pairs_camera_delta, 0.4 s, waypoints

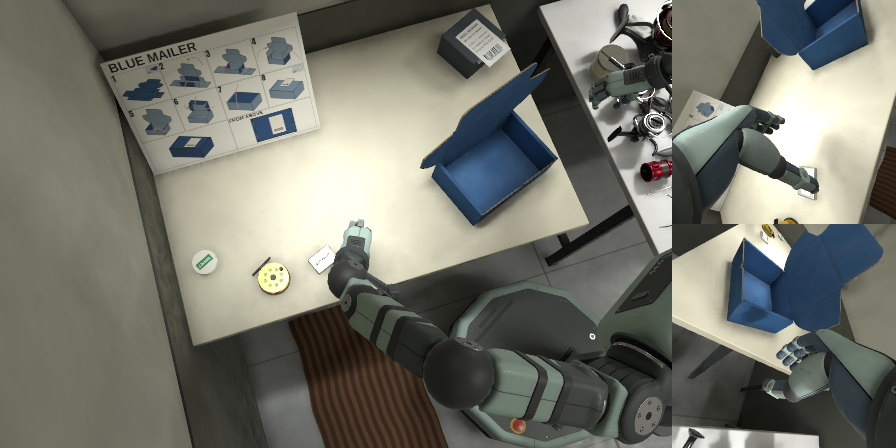R 604 -266 1271, 1 29 96, -100 -7 4, 33, tips 12 17 104, 18 62 105, 3 62 105, -11 63 102. L 51 56 1179, 0 28 96, -18 95 -27, 81, tips 12 10 103, 18 -87 105, 3 -90 106, -10 -90 102. Base. Camera 1291, -1 -28 -96

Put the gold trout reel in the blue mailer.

R: position x=-1 y=+0 z=+0 grip=+1 thumb thumb_x=+0 thumb_y=+0 thumb_z=+0 | L: position x=-1 y=+0 z=+0 thumb thumb_x=+0 thumb_y=+0 thumb_z=+0 index index_x=+0 index_y=-2 index_z=+0 middle middle_x=+0 middle_y=+0 middle_z=+0 ring ring_x=+0 ring_y=+0 ring_z=+0 | base forward=+57 left=+86 turn_left=-9.7
